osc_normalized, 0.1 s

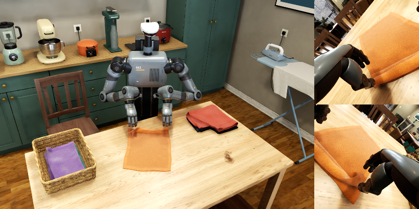R 396 -106 847, 0 0 -100, 99 17 0, 42, tips 17 17 124, 26 76 125, 6 76 124, -15 76 121. L 397 112 849, 1 0 -100, -100 1 -1, 42, tips 17 -17 123, 26 -76 124, 6 -76 125, -15 -76 121. Base. Camera 1878 -77 1915, -85 7 -53, 7 100 3

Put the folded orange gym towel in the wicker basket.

[0.046, 0.000, 0.034, -0.004, 0.001, -0.042, 0.12, 0.000, 0.000, 0.000, 0.000, 0.000, 0.000, 0.000, 0.000, 0.000, 0.000, 0.000, 0.000, 0.053, -0.001, 0.034, -0.003, 0.000, -0.007, 0.12, 0.000, 0.000, 0.000, 0.000, 0.000, 0.000, 0.000, 0.000, 0.000, 0.000, 0.000, 0.000, 0.000, 0.000, 0.000]
